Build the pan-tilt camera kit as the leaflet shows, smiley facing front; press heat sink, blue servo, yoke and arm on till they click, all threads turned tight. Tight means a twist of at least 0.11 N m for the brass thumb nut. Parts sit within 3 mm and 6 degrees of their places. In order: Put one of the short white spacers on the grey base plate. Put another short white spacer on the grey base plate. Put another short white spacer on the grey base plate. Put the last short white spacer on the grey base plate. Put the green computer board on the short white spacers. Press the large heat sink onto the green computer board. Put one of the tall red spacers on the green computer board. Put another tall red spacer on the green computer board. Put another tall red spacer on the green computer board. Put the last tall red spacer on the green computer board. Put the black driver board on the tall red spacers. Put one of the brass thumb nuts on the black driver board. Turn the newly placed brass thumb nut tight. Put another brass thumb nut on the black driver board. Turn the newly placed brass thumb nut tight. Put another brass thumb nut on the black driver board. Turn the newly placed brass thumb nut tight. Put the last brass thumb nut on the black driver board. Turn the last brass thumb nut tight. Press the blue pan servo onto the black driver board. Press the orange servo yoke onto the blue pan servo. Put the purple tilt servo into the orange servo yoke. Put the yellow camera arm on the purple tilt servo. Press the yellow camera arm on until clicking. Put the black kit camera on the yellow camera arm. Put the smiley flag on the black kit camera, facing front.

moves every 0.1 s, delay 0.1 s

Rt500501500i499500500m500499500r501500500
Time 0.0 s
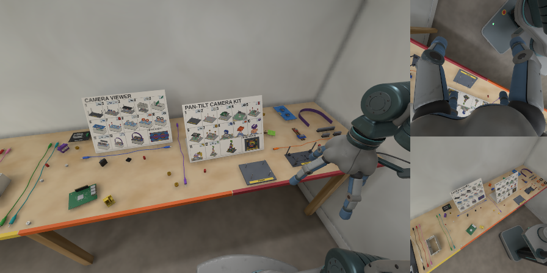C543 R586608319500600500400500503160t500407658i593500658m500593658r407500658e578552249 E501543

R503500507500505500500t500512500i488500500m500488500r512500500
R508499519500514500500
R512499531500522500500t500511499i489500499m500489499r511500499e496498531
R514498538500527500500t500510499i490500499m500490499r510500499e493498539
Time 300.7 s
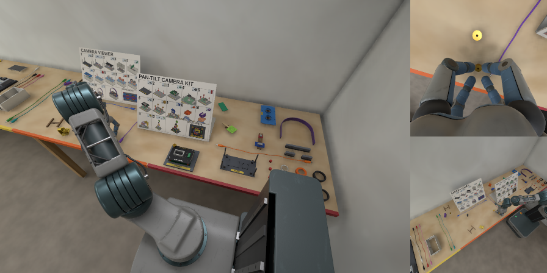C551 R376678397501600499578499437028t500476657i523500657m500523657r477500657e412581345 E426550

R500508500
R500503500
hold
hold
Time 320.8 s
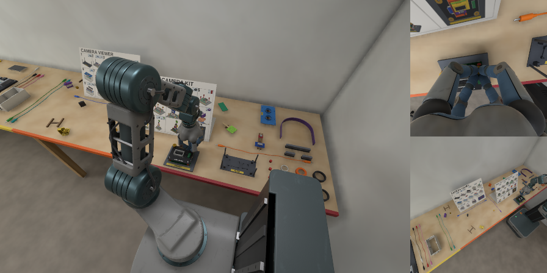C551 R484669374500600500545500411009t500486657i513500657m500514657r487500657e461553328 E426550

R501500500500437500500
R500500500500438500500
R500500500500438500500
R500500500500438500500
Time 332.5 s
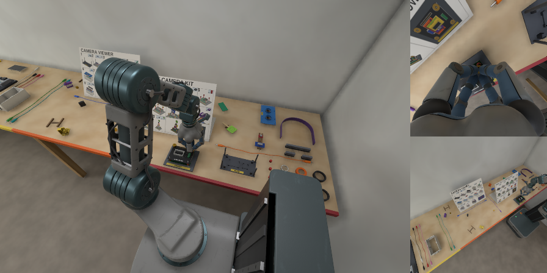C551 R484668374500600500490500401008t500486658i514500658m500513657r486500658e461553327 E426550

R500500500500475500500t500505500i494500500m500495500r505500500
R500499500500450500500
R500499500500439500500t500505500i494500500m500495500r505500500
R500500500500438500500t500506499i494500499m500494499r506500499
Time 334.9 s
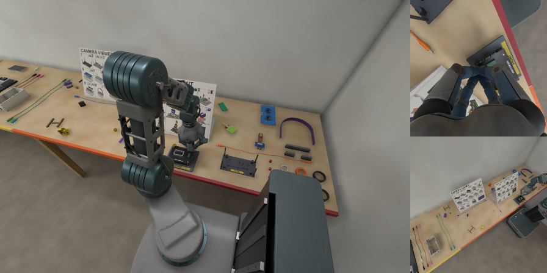C550 R484668374500600500401500486003t500489658i511500659m500511658r489500658e466550329 E426550

R501500500500438500500
R500501500500442500500r506500497
R500507500500463500500t500504498i494500497
R500512500500485500500
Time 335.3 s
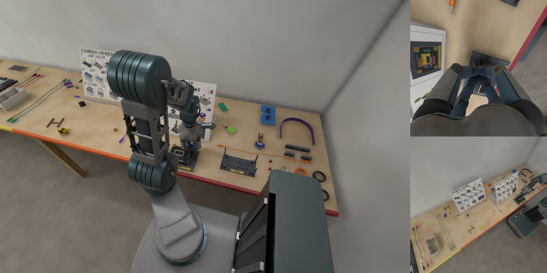C551 R484669374500600500438500421003t500489658i511500658m500511658r489500658e468549329 E426550

R500510499
Rt500509496i487500493m500487493r513500493
Rt500519488i471500481m500472481r529500481
Rt500529480i459500466m500459466r541500466
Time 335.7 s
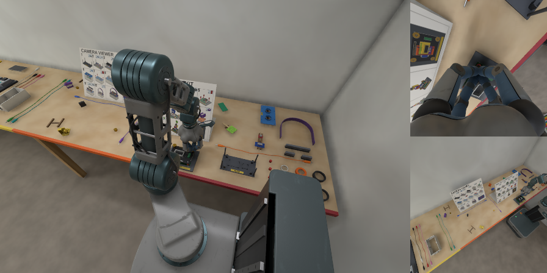C550 R484670374500600500450500414000t500491657i510500657m500510657r490500657e469550331 E426550

R499508500t500529479i458500464m500459465r542500465
R499508500500505500500i458500465
R499508500500513500500
R499508500500524500500
R499508500499534501500t500529480i458500465m500459466
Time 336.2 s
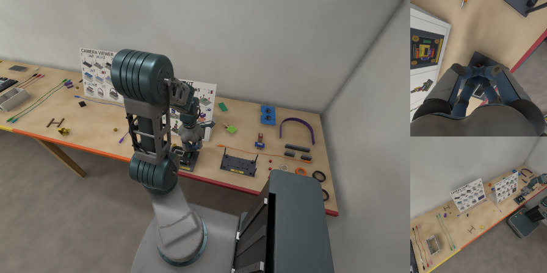C550 R484670374500600501443501418000t500491657i509500657m500509657r491500657e468550331 E426550

R499508500499543501500
R499508500500549500500
R499508500500552500500
R499508500500554500500
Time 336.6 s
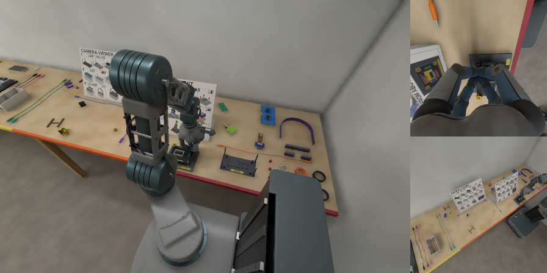C550 R484670374500600501405500470000t500491657i509500657m500509657r491500657e467550331 E426550

R499508500499554500500r542500465
R499508500499554500500
R499508500500554500500
R499508500500555500500
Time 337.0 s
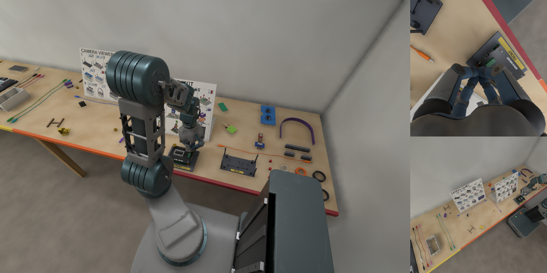C550 R484670374500600500406500535000t500491657i509500657m500509657r491500657e466551331 E426550

R499508500500554500500
R499508500499554501500
R499508500499554501500
R499508500499554500500
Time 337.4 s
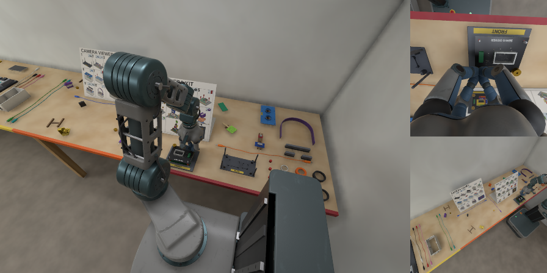C550 R484670374500600501457500590000t500491657i509500657m500509657r491500657e465551330 E426550

R499508499500554500500
R499508499500554500500
R499508499499554500500
R499508499499555500500
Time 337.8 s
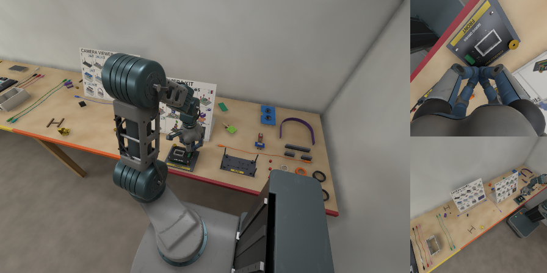C550 R484670374500600501531499595000t500491657i509500657m500509657r491500657e463552330 E426550

R499508499500555501500
R499508499500554501500
R499508499499554500500
R499508499499554500500
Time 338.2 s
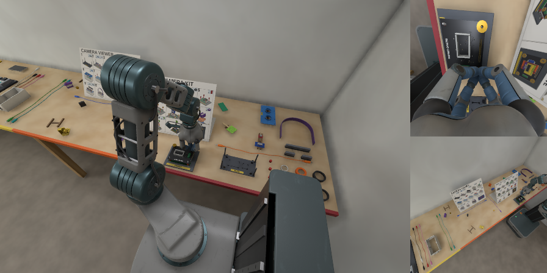C550 R484670374500600501592500538000t500491657i509500657m500509657r491500657e463553330 E426550

R499508499500554500500
R499508499500554501500
R499508499499555501500
R499508499499555501500
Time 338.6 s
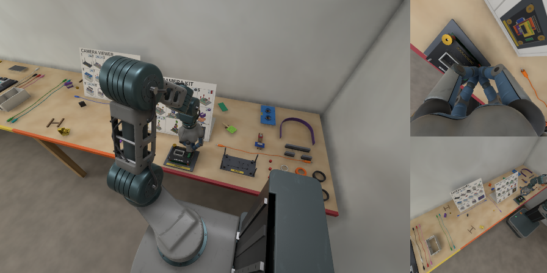C550 R484670374500600501593500464000t500491657i509500657m500509657r491500657e462553330 E426550

R499508499500554500500
R499508499500554500500
R499508500499554500500
R499508500499555500500
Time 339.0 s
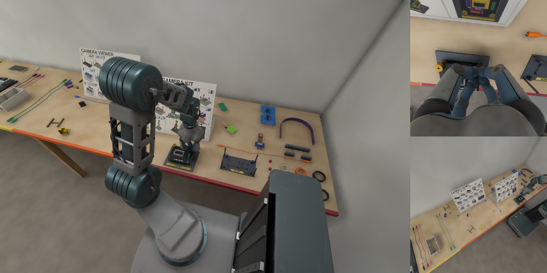C550 R484670374500600501542501409000t500491657i509500657m500509657r491500657e462553329 E426550

R499508499500543500500
R499508499500523500500
hold
hold
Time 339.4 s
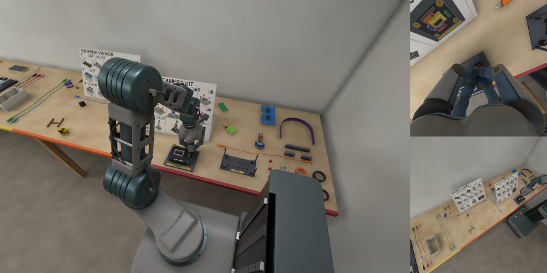C550 R484670374501600500496501400000t500491657i509500657m500509657r491500657e461554329 E426550

hold
R500500501500500500500
hold
hold
